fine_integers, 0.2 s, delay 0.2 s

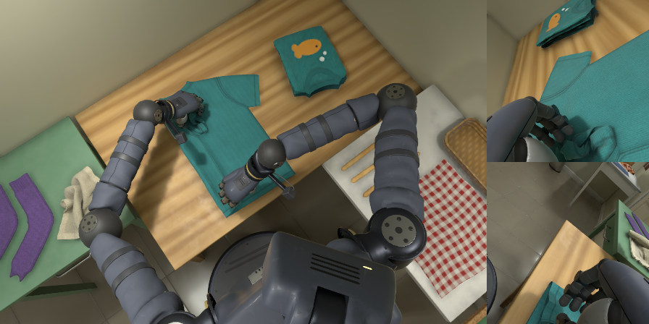R 329 -16 864, 1 0 -100, -16 99 0, 10, tips 16 40 120, 21 63 124, 4 66 124, -13 68 121, -28 70 110. L 621 11 840, 0 -2 -100, -34 94 -2, 48, tips 15 -15 125, 21 -78 126, 4 -77 126, -12 -77 122, -27 -79 109. Base. Camera 145 68 1990, 23 -12 -96, -43 -90 0
32914,-1643,86424,-2580,31238,5,952,1625,3995,12038,2093,6311,12356,394,6583,12363,-1255,6758,12145,-2778,7033,10961,62055,1123,83960,5369,-30950,241,4772,1532,-1494,12484,2101,-7805,12572,430,-7726,12583,-1231,-7714,12181,-2745,-7949,10922,0,0,0

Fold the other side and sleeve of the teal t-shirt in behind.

33416,-2655,87289,-2410,31260,-1,2937,1475,2465,12399,2135,6922,12483,399,6936,12504,-1255,6946,12104,-2771,7229,10956,62051,1085,84431,5244,-30982,235,3262,1532,-2256,12388,2101,-7195,12523,431,-7281,12534,-1232,-7181,12181,-2736,-7402,10911,-1,0,-2
